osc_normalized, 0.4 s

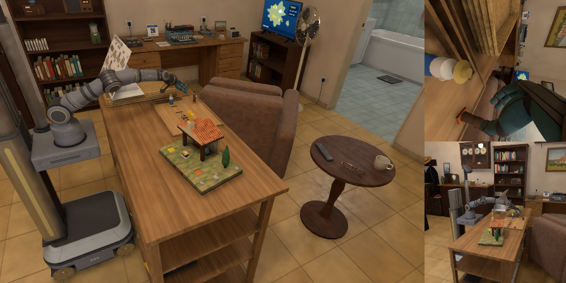R 735 140 85, 66 -30 -69, 41 91 0, 32, tips 13 17 105, 18 62 105, 3 62 105. Base. Camera 187 -1235 752, 39 72 -58, 89 -45 4

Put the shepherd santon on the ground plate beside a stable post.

[0.007, 0.000, -0.008, 0.004, 0.006, 0.005, 0.19, 0.000, 0.000, 0.000, 0.000, 0.000, 0.000, 0.000, 0.000, 0.000, 0.000, 0.000, 0.000]
